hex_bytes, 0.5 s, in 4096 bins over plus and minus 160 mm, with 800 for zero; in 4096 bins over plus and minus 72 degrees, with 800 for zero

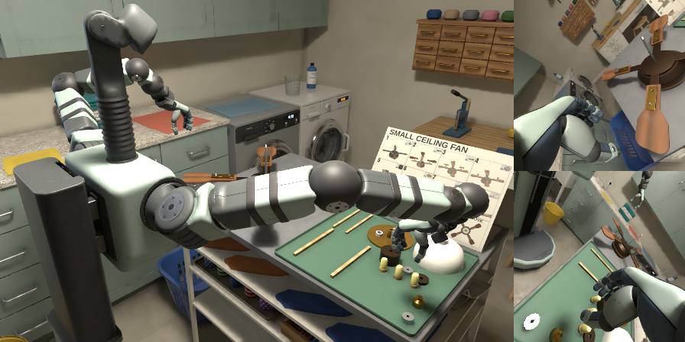R 343 550 730, 1 100 -1, -60 1 80, 35, tips 12 15 104, 18 63 105, 3 63 105, -11 63 102. L -267 431 1292, 0 100 0, -59 0 -81, 48, tips 13 -9 104, 17 -70 106, 4 -70 105, -10 -71 103. Base. Camera 712, -1 42 91, 100 1 0

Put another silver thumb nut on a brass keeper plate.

89571C9977FF8058E691080080080080080080080080080080080080080880B7FA80080080066F800800800800800800800800800800800800800800800
